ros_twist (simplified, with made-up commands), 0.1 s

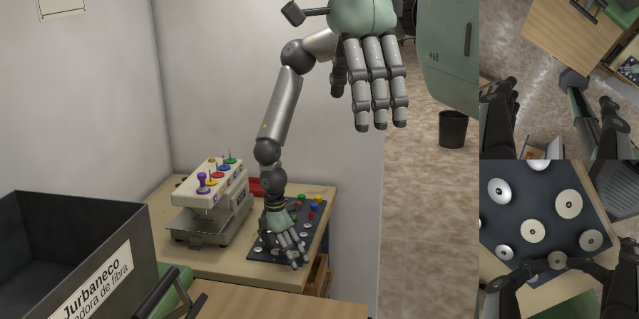R 431 -314 9, 0 0 -100, -52 86 0, 23, tips 0 -23 129, 23 95 135, 0 18 130, -23 95 135. L 442 301 623, 0 0 -100, 0 -100 0, 126, tips 0 76 145, 23 -74 147, 0 -74 147, -23 -74 147. Base. Camera 678 895 803, -12 -92 -37, -99 16 -7

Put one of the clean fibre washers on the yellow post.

right_twist: {linear: {x: 0.000, y: 0.000, z: 0.000}, angular: {x: 0.00, y: 0.00, z: 0.00}}
right_gripper: {position: 0.008}
right_thumb: {thumb_x: 0.000, thumb_y: 0.000, thumb_z: 0.000}
right_index: {index_x: 0.000, index_y: 0.000, index_z: 0.000}
right_middle: {middle_x: 0.000, middle_y: 0.000, middle_z: 0.000}
right_ring: {ring_x: 0.000, ring_y: 0.000, ring_z: 0.000}
left_twist: {linear: {x: 0.000, y: 0.000, z: 0.000}, angular: {x: 0.00, y: 0.00, z: 0.00}}
left_gripper: {position: 0.126}
left_thumb: {thumb_x: 0.000, thumb_y: 0.000, thumb_z: 0.000}
left_index: {index_x: 0.000, index_y: 0.000, index_z: 0.000}
left_middle: {middle_x: 0.000, middle_y: 0.000, middle_z: 0.000}
left_ring: {ring_x: 0.000, ring_y: 0.000, ring_z: 0.000}
cmd_vel: {linear: {x: 0.000, y: 0.000}, angular: {z: 0.00}}
